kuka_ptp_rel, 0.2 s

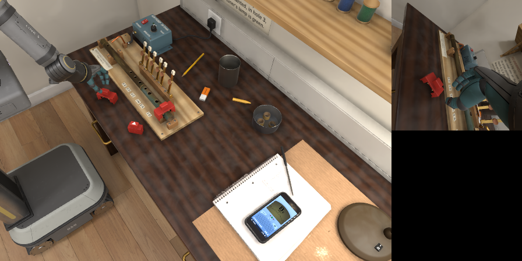R joints 33 26 -11 123 -103 -42 29, 403 -179 93, 15 -15 -98, 77 64 2, 27, tips 13 20 104, 18 59 105, 4 60 105. Torso joints 551. Base. Camera 239 -949 884, 33 45 -83, 80 -60 0

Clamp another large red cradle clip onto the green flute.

PTP_REL {A1 -0.68, A2 -1.52, A3 0.26, A4 2.62, A5 2.57, A6 2.74, A7 -0.07}
GRIP(27.6)
